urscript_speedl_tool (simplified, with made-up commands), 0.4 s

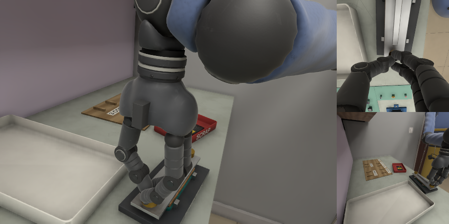R -4 240 265, -1 100 0, 89 0 -45, 0, tips 0 -6 175, 15 5 177, -15 5 177. Base. Camera 318, 4 39 92, 99 -11 0

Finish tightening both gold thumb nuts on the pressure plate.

speedl(in_tool([-0.004, 0.002, -0.019, 0.01, 0.00, -1.22]), a=5)
rq_move(200)
set_thumb([0.000, -0.041, 0.003])
set_index([0.000, 0.042, 0.002])
set_middle([0.000, 0.042, 0.002])
set_base([0.000, 0.000, 0.000])
